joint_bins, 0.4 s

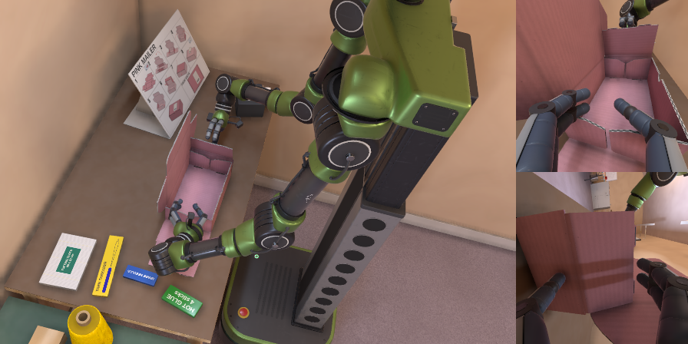R joints 25 1 73 39 -94 -118, 413 -161 123, 0 99 -12, 1 12 99, 102, tips 0 -62 145, 12 57 147, -12 57 147. L joints 14 6 54 54 -110 -42, 424 79 86, 30 -92 -24, -95 -26 -18, 33, tips 0 26 145, 12 -25 147, -12 -24 147. Torso joints 762. Base. Camera 213 877 1372, 1 -62 -79, -97 -20 14

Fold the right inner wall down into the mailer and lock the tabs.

128 128 128 128 128 128 196 128 130 128 128 128 128 128 128 128 128 128 128 128 128 128 71 128 128 128 128 128 128 128 128 128 128 128 128 128
